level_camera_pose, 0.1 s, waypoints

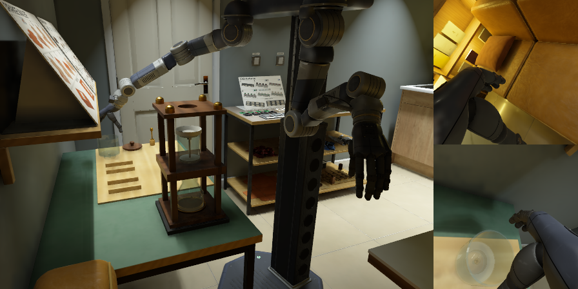R -523 403 1411, 0 100 0, -99 0 16, 96, tips 15 -22 117, 21 116 118, 4 117 119, -12 117 115, -28 114 95. L 331 309 655, 0 100 0, 21 0 98, 96, tips 15 12 123, 21 -106 124, 4 -106 125, -13 -107 122, -28 -104 102. Base. Camera 547, 0 32 95, 100 0 0
R369601603500600500401500516096t500500500i500500500m500500500r500500500l500500500 L583577414500600500521500598096t500500500i500500500m500500500r500500500l500500500 B500500500

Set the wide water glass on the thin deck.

R369602603500600499401500515096i500500501r500501500 L583577414501600500521500598096
